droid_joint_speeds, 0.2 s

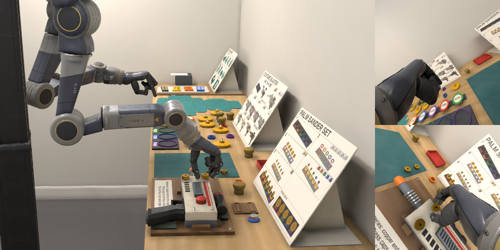R joints 28 -4 -19 95 11 -57 -21, 447 -214 65, -1 0 -100, 99 15 -1, 30, tips 16 24 124, 24 69 126, 6 70 125, -10 42 60, -22 40 56. L joints 21 -21 20 112 80 -56 -78, 408 277 220, 62 -16 -76, -74 20 -64, 0, tips 21 -44 80, 17 -48 124, 6 -44 74, -10 -40 66, -22 -39 59. Torso joints 796. Base. Camera -38 -1517 614, 30 91 -27, 95 -31 1

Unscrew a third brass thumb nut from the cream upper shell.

[-0.18, -0.07, -0.42, 0.06, -1.55, 0.00, 2.52, 0.68, 0.000, 0.000, 0.000, 0.000, 0.000, 0.000, 0.000, 0.000, 0.000, 0.000, -0.004, 0.009, 0.000, -0.001, 0.005, 0.00, 0.00, 0.00, 0.00, 0.00, 0.00, 0.00, 1.00, 0.000, 0.000, 0.000, 0.000, 0.000, 0.000, 0.000, 0.000, 0.000, 0.000, 0.000, 0.000, 0.000, 0.000, 0.000, 0.000, 0.000, 0.000, 0.00]
